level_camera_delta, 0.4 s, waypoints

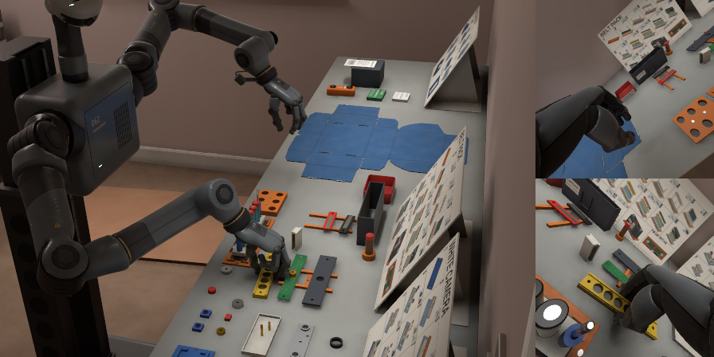R -26 933 1308, 0 100 1, 98 0 -18, 26, tips 17 25 123, 25 68 125, 6 68 124, -13 40 64. L 30 778 1755, 1 100 -1, -93 1 36, 20, tips 17 -28 124, 25 -65 125, 6 -65 125, -13 -40 67. Base. Camera 1789, -1 47 88, 100 3 0

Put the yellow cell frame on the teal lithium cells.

R500447502500500500485t502526492i499486496m500487495r500500495 L500500500500500500501t500500500i500500500m500499500r500500500 B500500500
